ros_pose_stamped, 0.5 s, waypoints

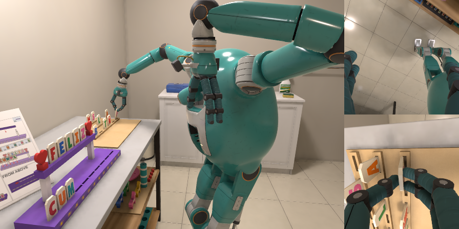R 384 -657 89, 22 -11 -97, -87 43 -24, 2, tips 0 -10 145, 12 9 147, -12 9 147. L 272 354 325, 0 0 -100, 0 -100 0, 126, tips 0 75 145, 12 -74 147, -12 -74 147. Base. Camera 546 914 488, -31 -91 -27, -95 32 0
right_pose: {position: {x: 0.3845, y: -0.6568, z: 0.0892}, orientation: {x: -0.524, y: 0.843, z: -0.105, w: 0.064}}
right_gripper: {position: 0.0018}
right_thumb: {thumb_x: 0.0000, thumb_y: -0.0101, thumb_z: 0.1448}
right_index: {index_x: 0.0115, index_y: 0.0086, index_z: 0.1466}
right_middle: {middle_x: -0.0115, middle_y: 0.0090, middle_z: 0.1466}
left_pose: {position: {x: 0.2723, y: 0.3540, z: 0.3252}, orientation: {x: 1.000, y: 0.001, z: 0.000, w: 0.000}}
left_gripper: {position: 0.1261}
left_thumb: {thumb_x: 0.0000, thumb_y: 0.0751, thumb_z: 0.1454}
left_index: {index_x: 0.0115, index_y: -0.0740, index_z: 0.1465}
left_middle: {middle_x: -0.0115, middle_y: -0.0740, middle_z: 0.1465}
base: {forward: 0.0000, left: 0.0000, turn_left: 0.000}

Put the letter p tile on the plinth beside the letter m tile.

right_pose: {position: {x: 0.3825, y: -0.6183, z: 0.1194}, orientation: {x: -0.518, y: 0.847, z: -0.105, w: 0.064}}
right_gripper: {position: 0.0000}
right_thumb: {thumb_x: 0.0000, thumb_y: -0.0031, thumb_z: 0.1417}
right_index: {index_x: 0.0115, index_y: 0.0011, index_z: 0.1437}
right_middle: {middle_x: -0.0115, middle_y: 0.0025, middle_z: 0.1443}
base: {forward: 0.0002, left: 0.0002, turn_left: 0.000}
